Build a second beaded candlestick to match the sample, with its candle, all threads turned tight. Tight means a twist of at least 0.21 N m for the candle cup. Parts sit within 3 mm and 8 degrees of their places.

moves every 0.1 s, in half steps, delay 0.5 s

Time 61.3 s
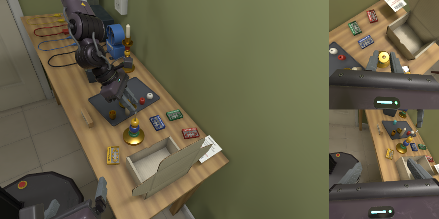C548 R470629292491557582585462536110e407578210 L496633367561578491486500401027e419543435

L499520502
L498524501
L498532501e511512487
L498540501e511514487
L498538501499500498500e510518485
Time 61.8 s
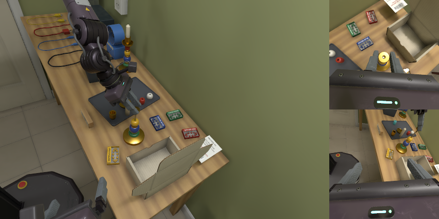C548 R470629292491557582585462536110e407578210 L498635366561578491486500401027e421545434

L496532501
L496522501
L496514501
hold
L498500501
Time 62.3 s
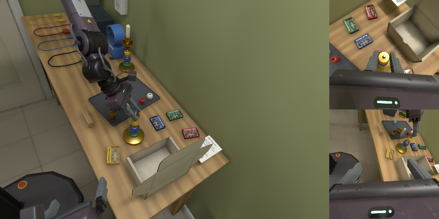C548 R470629292491557582585462536110e407578210 L498645366561578491486500401027e422548431

hold
hold
L498500501500500500513
hold
hold
hold
